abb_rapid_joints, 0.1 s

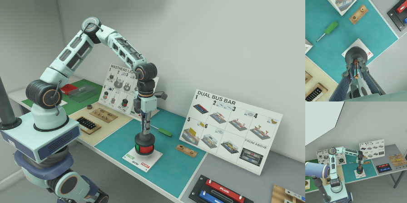R joints 4 49 -80 113 53 68 106, 239 -381 166, 1 -1 -100, -52 -85 0, 12. Torso joints 400. Base. Camera -367 -749 712, 76 42 -49, 51 -86 4
MoveAbsJ [3.8,48.6,-80.4,113.0,53.5,67.8,105.7], vmax, fine, tool0;
g_MoveTo 12.4;
Set_torso [399.8];
Set_base [0.0,0.0,0.0];

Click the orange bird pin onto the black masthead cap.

MoveAbsJ [4.5,49.4,-79.2,113.2,54.1,67.1,105.4], vmax, fine, tool0;
g_MoveTo 6.9;
Set_base [0.0,0.1,0.0];
